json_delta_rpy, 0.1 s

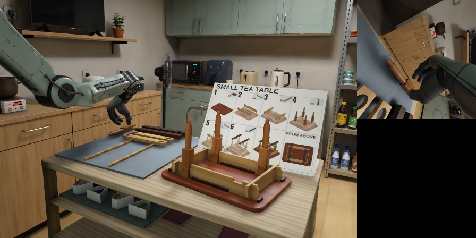R 821 16 62, 54 -6 -84, 11 99 0, 34, tips 19 30 148, 31 82 150, 8 83 150, -13 49 80. Base. Camera -320 -729 381, 90 37 -22, 38 -92 2

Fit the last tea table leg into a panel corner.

{"arm": {"position": {"x": 0.0, "y": -0.1, "z": -5.1}}}
